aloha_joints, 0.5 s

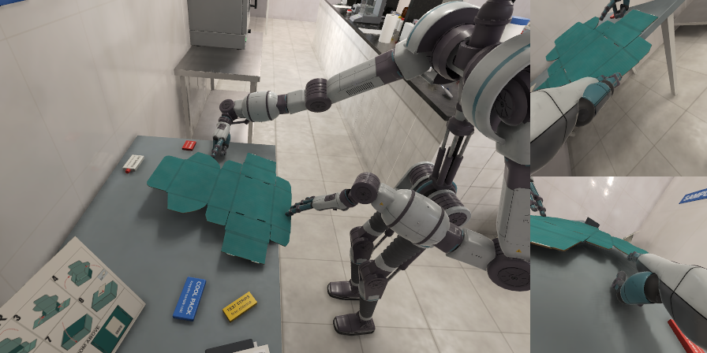R joints 53 25 -21 31 97 -80 -103, 773 -311 772, 10 41 -91, 24 87 42, 0, tips 45 96 118, 37 177 119, 8 50 80. L joints -14 15 -25 130 -4 -71 12, 330 58 765, -7 2 -100, -95 30 7, 34, tips 73 -128 92, 37 -177 120, 6 -188 127. Torso joints 559. Base. Camera 605 800 1575, -4 -78 -63, -100 -1 8
[-0.245, 0.260, -0.434, 2.275, -0.073, -1.237, 0.214, 0.29, 0.073, -0.128, 0.092, 0.037, -0.177, 0.120, 0.006, -0.188, 0.127, 0.929, 0.436, -0.362, 0.533, 1.699, -1.397, -1.800, 0.00, 0.045, 0.096, 0.118, 0.037, 0.177, 0.119, 0.008, 0.050, 0.080, 0.559, 0.000, 0.000, 0.000]

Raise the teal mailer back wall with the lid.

[-0.240, 0.254, -0.431, 2.264, -0.069, -1.252, 0.216, 0.28, 0.073, -0.128, 0.092, 0.037, -0.177, 0.120, 0.004, -0.186, 0.130, 0.930, 0.436, -0.363, 0.533, 1.698, -1.397, -1.800, 0.00, 0.045, 0.095, 0.118, 0.038, 0.177, 0.119, 0.008, 0.049, 0.080, 0.558, 0.000, 0.000, 0.000]
